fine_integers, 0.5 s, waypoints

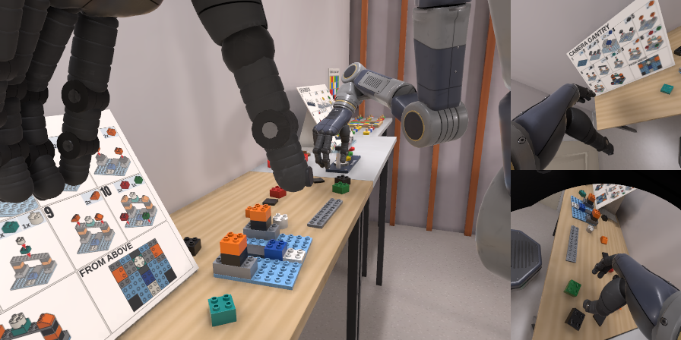R 254 -428 83, 0 1 -100, 66 75 0, 55, tips 15 11 124, 24 82 125, 6 81 126, -10 40 66, -21 39 59. L 349 310 260, 0 0 -100, -100 0 0, 96, tips 15 12 123, 21 -106 124, 4 -106 125, -13 -107 122, -28 -104 102. Base. Camera 276 452 296, 21 -94 -26, -98 -20 -5
25440,-42786,8282,-11157,-29350,-84,5519,1519,1137,12438,2393,8178,12532,595,8134,12559,-991,3995,6578,-2123,3950,5909,34933,31001,25968,22196,-22201,-13,9600,1502,1198,12309,2111,-10566,12423,400,-10620,12530,-1256,-10689,12155,-2816,-10437,10222,0,0,0

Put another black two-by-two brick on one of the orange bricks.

22933,-48258,5619,-12647,-28725,-60,5526,1525,1124,12439,2396,8163,12533,591,8139,12555,-996,3987,6580,-2096,3953,5912,34903,31058,25953,22193,-22209,-14,9600,1502,1198,12309,2111,-10566,12423,400,-10620,12530,-1256,-10689,12155,-2817,-10437,10222,3,6,1
